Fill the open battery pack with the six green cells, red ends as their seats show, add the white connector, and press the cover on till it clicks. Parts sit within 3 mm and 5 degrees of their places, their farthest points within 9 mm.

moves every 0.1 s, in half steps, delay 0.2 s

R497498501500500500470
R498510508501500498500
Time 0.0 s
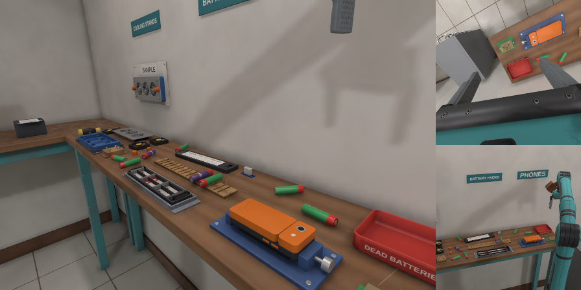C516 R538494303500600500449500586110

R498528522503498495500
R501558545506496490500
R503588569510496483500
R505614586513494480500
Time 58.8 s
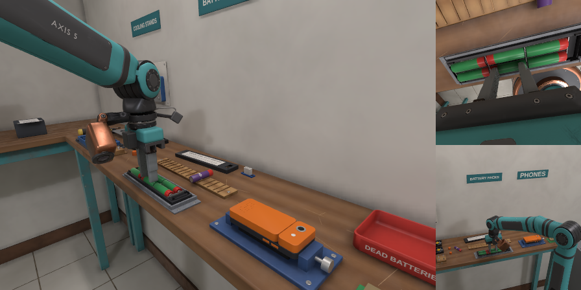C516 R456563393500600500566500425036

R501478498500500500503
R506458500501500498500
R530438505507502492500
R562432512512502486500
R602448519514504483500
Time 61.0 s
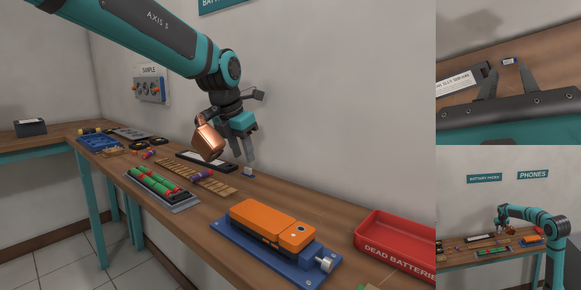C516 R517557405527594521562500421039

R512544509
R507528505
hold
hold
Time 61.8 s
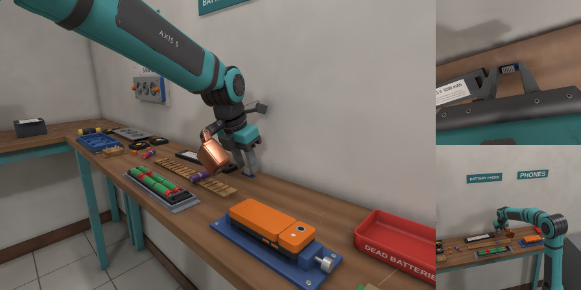C516 R519565407527594521562500421037

hold
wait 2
R493480495500504500500
R487460489502512501500
R472438477504536501500
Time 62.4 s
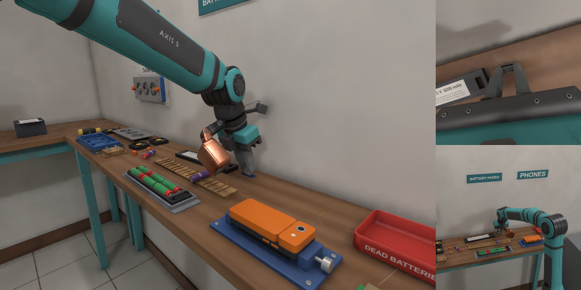C516 R519564407527594521561500421021

R458428462508560503500
R437440446510582503500
R420456431511594504500
R404476420512600503500
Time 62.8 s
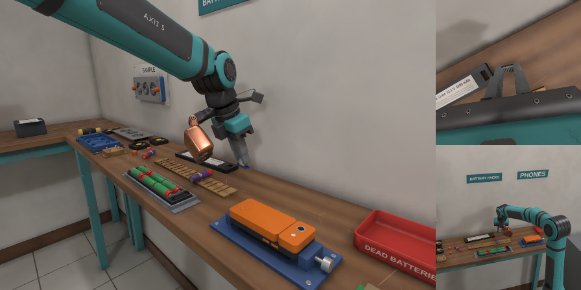C516 R513555402531594516537504407021

R397490414514602501500
R392498409514602499500
R392504409514602497500
R397512414512596496500
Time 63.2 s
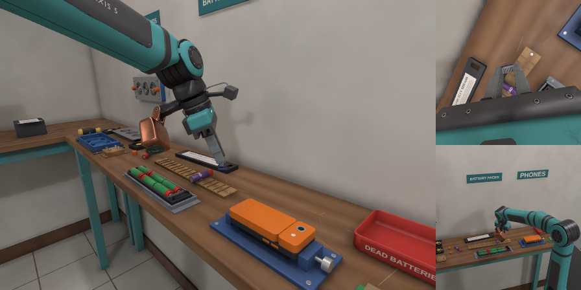C516 R497552389536593504481511402021

R405518423509590496500
R427522440507572496500
R446520455505554497500
R469514475502532497500
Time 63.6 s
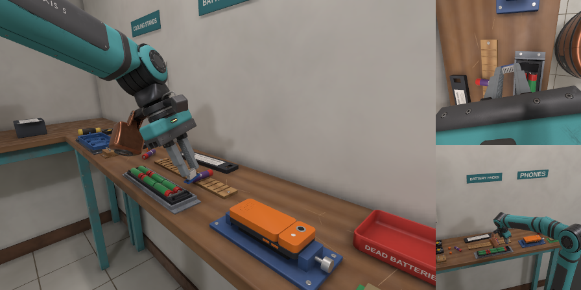C516 R481555376537592490436518425021

hold
hold
hold
hold
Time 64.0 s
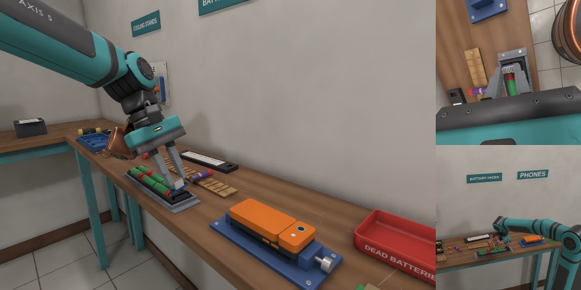C516 R478557373537592486426519435021

R499508497501500503500
R497516496
R495522496
R494520495499498502500
R497518496494498508500
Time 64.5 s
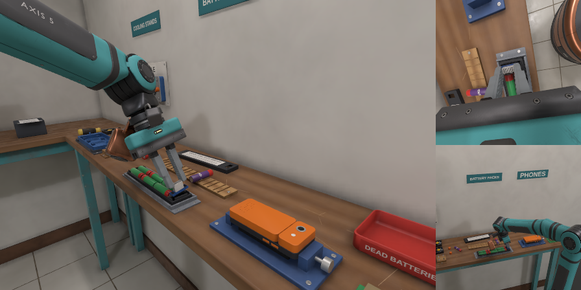C516 R477559373535592486426519435021

R500520500489500514500
R504524502481500522500
R504530500480500524500
R504522500484500519500
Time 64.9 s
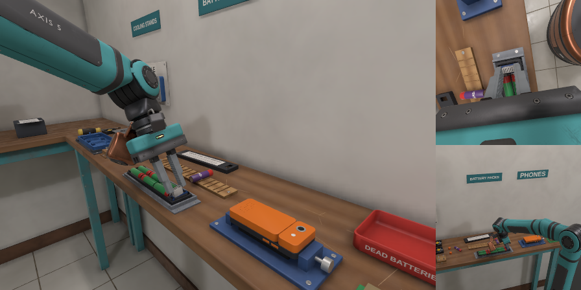C516 R477563373528594480425508434021

hold
R502514496
hold
hold
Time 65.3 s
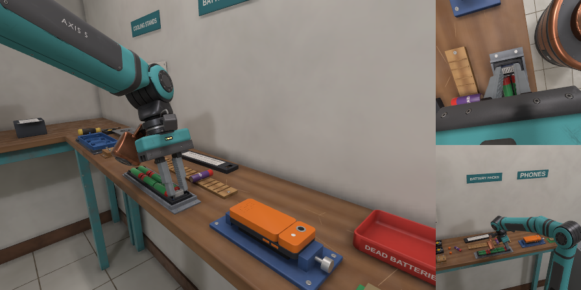C516 R477564373522594475425500434021

R501506498
R500498500
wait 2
R499496497500500500500
hold
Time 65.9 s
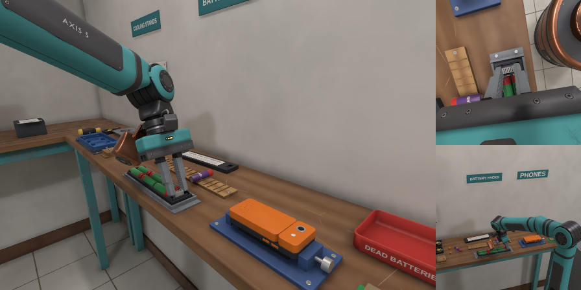C516 R478564373522594475425500434021

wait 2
R498496499500500500540
R498498499500500500540
R498498499500500500540
R501498498500500500522
hold
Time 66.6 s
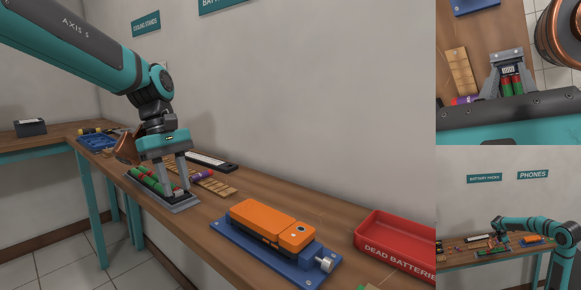C516 R477564373522594474425500434057

hold
R497488501
R491470505502500501500
R489448526505498504500
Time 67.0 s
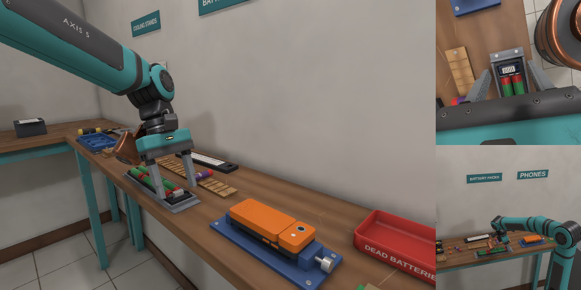C516 R478563373522594474425499434068

R491430555509498509500
R501434590514496513500
R515456622515496514500
R526480642517494515500
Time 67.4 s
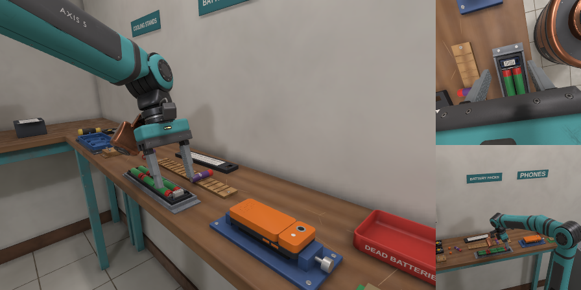C516 R476555378520595477426499433068

R533494651517496514500
R535502652517496515500
R536504654517496514500
R534514648517494514500
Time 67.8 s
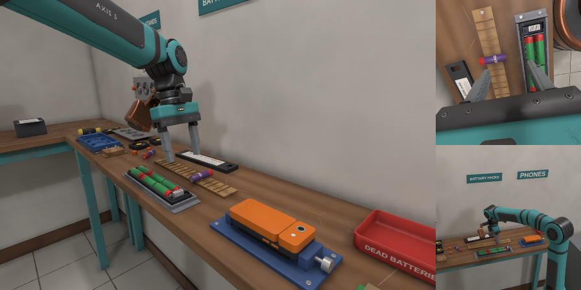C516 R480552401512598487427499431068

R531526638516494515500
R527536614516494513500
R520538586512496510500
R513530553509498505500
